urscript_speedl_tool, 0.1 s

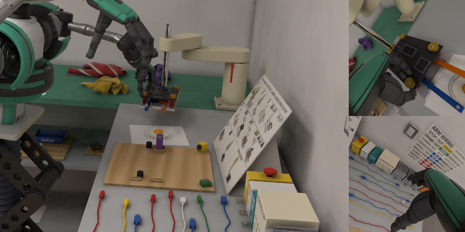R -94 257 1175, 0 100 0, 100 0 -7, 96, tips 15 -12 123, 21 106 124, 4 106 125, -13 107 122, -28 104 102. L -63 580 2075, 0 100 -1, -54 -1 -84, 32, tips 15 -23 124, 24 -70 125, 6 -70 125, -10 -40 64, -22 -39 57. Base. Camera 713, 2 31 95, 100 -8 0

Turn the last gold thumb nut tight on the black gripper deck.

speedl(in_tool([0.000, 0.000, 0.000, 0.00, 0.00, 0.00]), a=5) # right
rq_move(0) # right
set_thumb([0.000, 0.000, 0.000]) # right
set_index([0.000, 0.000, 0.000]) # right
set_middle([0.000, 0.000, 0.000]) # right
set_ring([0.000, 0.000, 0.000]) # right
set_little([0.000, 0.000, 0.000]) # right
speedl(in_tool([-0.005, -0.001, 0.002, 0.03, -0.01, -1.99]), a=5) # left
rq_move(170) # left
set_thumb([0.000, 0.000, 0.000]) # left
set_index([0.000, 0.000, 0.000]) # left
set_middle([0.000, 0.000, 0.000]) # left
set_ring([0.003, 0.003, 0.011]) # left
set_little([0.000, 0.000, 0.000]) # left
set_base([0.000, 0.000, 0.00])
